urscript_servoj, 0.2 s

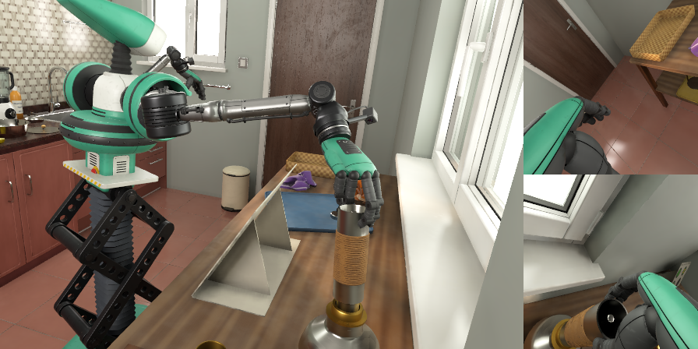R joints 86 129 -74 72 -125 77 -120, -12 -872 335, -4 -11 -99, -42 -90 12, 49, tips 15 13 125, 24 77 125, 6 78 125, -10 42 56, -22 42 51. L joints 64 47 -25 100 52 -101 25, 546 295 367, 0 0 -100, -100 0 0, 96, tips 15 12 123, 21 -106 124, 4 -106 125, -13 -107 122, -28 -104 102. Torso joints 302. Base. Camera -602 -1156 597, 72 62 -30, 67 -74 7
servoj([1.4963, 2.2494, -1.2913, 1.2550, -2.1836, 1.3469, -2.1012]) # right
rq_move(124) # right
set_thumb([0.015, 0.013, 0.125]) # right
set_index([0.024, 0.077, 0.125]) # right
set_middle([0.006, 0.078, 0.125]) # right
set_ring([-0.010, 0.042, 0.056]) # right
set_little([-0.022, 0.042, 0.051]) # right
servoj([1.1179, 0.8155, -0.4284, 1.7494, 0.9064, -1.7640, 0.4321]) # left
rq_move(0) # left
set_thumb([0.015, 0.012, 0.123]) # left
set_index([0.021, -0.106, 0.124]) # left
set_middle([0.004, -0.106, 0.125]) # left
set_ring([-0.013, -0.107, 0.122]) # left
set_little([-0.028, -0.104, 0.102]) # left
set_torso([0.302])
set_base([0.000, 0.000, 0.0000])

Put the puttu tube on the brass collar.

servoj([1.4927, 2.2373, -1.2842, 1.2252, -2.1719, 1.3482, -2.1229]) # right
rq_move(163) # right
set_thumb([0.016, 0.030, 0.122]) # right
set_index([0.023, 0.070, 0.125]) # right
set_middle([0.006, 0.069, 0.123]) # right
set_ring([-0.011, 0.042, 0.057]) # right
set_little([-0.021, 0.042, 0.051]) # right
servoj([1.1166, 0.8167, -0.4272, 1.7495, 0.9072, -1.7632, 0.4314]) # left
set_base([0.000, 0.000, 0.0002])
